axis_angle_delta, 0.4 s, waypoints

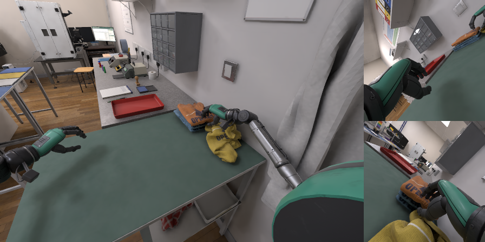R 583 -453 971, 52 7 -85, 84 13 52, 34, tips 15 22 124, 21 71 125, 4 71 125, -12 69 122, -27 71 110. L 679 106 974, 43 -56 -71, -43 56 -71, 30, tips 15 -24 124, 21 -69 125, 4 -70 125, -12 -70 121, -27 -72 109. Base. Head -28 32. Camera 105 -42 1390, 72 -40 -57, -47 -88 3

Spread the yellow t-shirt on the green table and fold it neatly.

right position: -0.2 0.0 0.3; rotation: -0.16 0.99 0.05 0.4; gripper: 3.5; thumb: 0.0 0.0 0.0; index: 0.0 0.1 0.0; middle: 0.0 0.1 0.0; ring: 0.0 0.3 0.0; little: 0.0 0.3 0.0
left position: 0.0 0.0 0.0; gripper: 3.0; thumb: 0.0 0.0 0.0; index: 0.0 -0.1 0.0; middle: 0.0 -0.1 0.0; ring: 0.0 0.0 0.0; little: 0.0 0.0 0.0
base: 0.0 0.0 0.0
head: 0.1 0.1
